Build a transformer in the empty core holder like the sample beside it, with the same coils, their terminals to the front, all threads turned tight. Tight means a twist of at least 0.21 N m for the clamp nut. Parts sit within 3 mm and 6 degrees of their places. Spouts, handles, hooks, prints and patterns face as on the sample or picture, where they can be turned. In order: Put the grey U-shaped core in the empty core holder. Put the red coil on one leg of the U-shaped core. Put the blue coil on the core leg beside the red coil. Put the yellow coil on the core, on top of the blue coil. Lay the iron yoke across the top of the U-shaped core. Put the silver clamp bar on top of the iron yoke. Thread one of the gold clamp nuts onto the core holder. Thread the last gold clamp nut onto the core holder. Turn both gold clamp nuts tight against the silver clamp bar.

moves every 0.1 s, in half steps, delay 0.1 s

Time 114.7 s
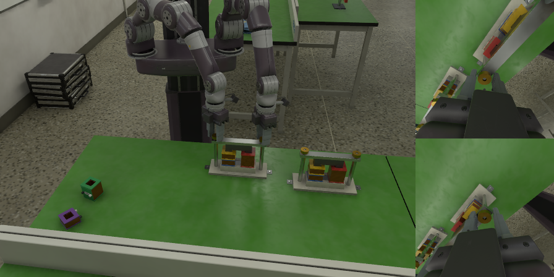C535 R506698534499600501424499565037e474592571 L551699528500600501458499591037e540583566

R499498502500390500500 L499496502500390500500
R499498502500390500500 L497496503498390501500
R496498501500390500500 L497498503498390501500
R496498501500390500500 L499498502500390500500
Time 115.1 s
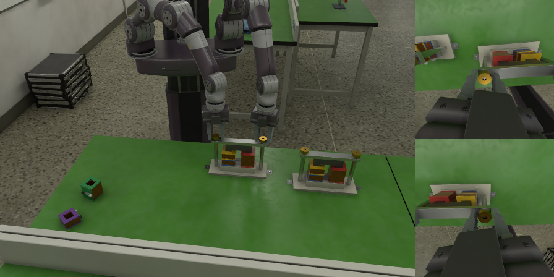C535 R506698534499600501401499487037e474592571 L551699529500600500405500530037e540583566

R499498502500390500500 L498498501501390502500
R499500502500392500500 L498498501501390502500
R498498501500390500500 L499498502500390500500
R498498501500390500500 L499498502500392500500
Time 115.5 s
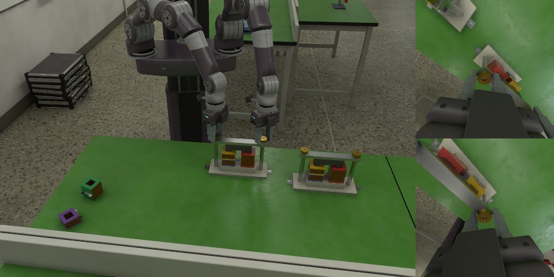C535 R506699534499600501443500418037e474592571 L551699528500600501414500449037e540583566

R497498503500388500500 L497498503500390500500
R497498503500390500500 L496498501500388500500
R499498502500392500500 L498498501500390500500
R499498502500390500500 L499498502500390500500
